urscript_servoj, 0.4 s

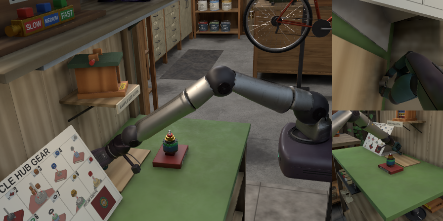R joints -27 67 -11 55 -8 5 -34, 805 258 23, 56 -37 -74, 57 82 2, 6, tips 15 30 125, 16 59 126, 6 44 68, -10 40 60, -21 40 54. Torso joints 672. Base. Camera 157 1264 770, 30 -87 -40, -95 -29 -7
servoj([-0.4790, 1.1607, -0.2001, 0.9683, -0.1324, 0.0860, -0.5997])
rq_move(239)
set_thumb([0.015, 0.030, 0.125])
set_index([0.016, 0.059, 0.126])
set_middle([0.006, 0.044, 0.068])
set_ring([-0.010, 0.040, 0.060])
set_little([-0.021, 0.040, 0.054])
set_torso([0.672])
set_base([0.000, 0.000, 0.0000])

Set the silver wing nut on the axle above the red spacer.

servoj([-0.5122, 1.0975, -0.2457, 1.0351, -0.1192, 0.0945, -0.5701])
rq_move(255)
set_thumb([0.016, 0.040, 0.122])
set_index([0.017, 0.049, 0.123])
set_middle([0.006, 0.044, 0.064])
set_ring([-0.010, 0.041, 0.057])
set_little([-0.021, 0.041, 0.051])
